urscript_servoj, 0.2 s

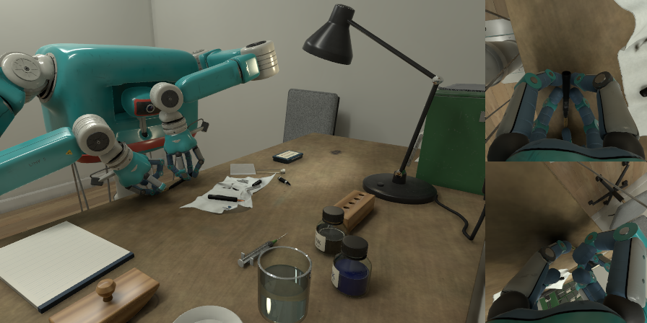R joints 32 51 -41 137 73 -71 -21, 295 -103 11, -4 63 -78, -5 78 63, 6, tips 0 0 123, 19 0 91, 0 20 91, -19 0 91. L joints 101 15 -89 108 -89 85 151, 305 -5 26, 6 20 -98, 77 61 18, 15, tips 0 14 122, 14 0 122, 0 -14 122, -14 0 122. Torso joints 313. Camera 930 -500 315, -63 72 -31, 75 66 -1
servoj([0.5536, 0.8867, -0.7082, 2.3851, 1.2764, -1.2378, -0.3676]) # right
rq_move(242) # right
set_thumb([0.000, 0.000, 0.123]) # right
set_index([0.019, 0.000, 0.091]) # right
set_middle([0.000, 0.020, 0.091]) # right
set_ring([-0.019, 0.000, 0.091]) # right
servoj([1.7635, 0.2618, -1.5472, 1.8765, -1.5561, 1.4919, 2.6334]) # left
rq_move(225) # left
set_thumb([0.000, 0.014, 0.122]) # left
set_index([0.014, 0.000, 0.122]) # left
set_middle([0.000, -0.014, 0.122]) # left
set_ring([-0.014, 0.000, 0.122]) # left
set_torso([0.313])

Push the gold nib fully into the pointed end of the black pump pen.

servoj([1.7636, 0.2579, -1.5470, 1.8724, -1.5563, 1.4918, 2.6335]) # left
rq_move(255) # left
set_thumb([0.000, 0.010, 0.120]) # left
set_index([0.008, -0.001, 0.119]) # left
set_middle([0.001, -0.007, 0.119]) # left
set_ring([-0.008, -0.001, 0.119]) # left
